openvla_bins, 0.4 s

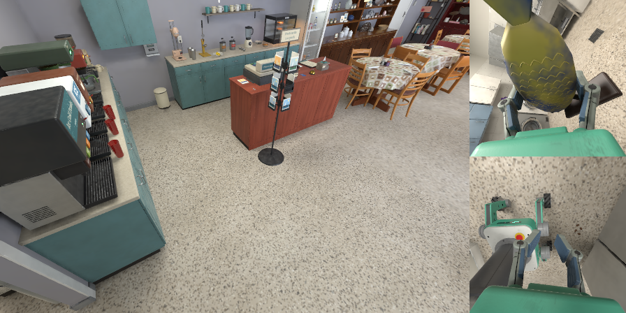R -3357 1940 52, 1 73 68, -43 -61 66, 28. L -3310 1975 -517, -74 60 -31, -27 16 95, 83. Base. Camera 2044, -1 -73 -68

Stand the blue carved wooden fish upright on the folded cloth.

128 128 128 128 128 128 62 128 128 128 128 128 128 160 188 127 133
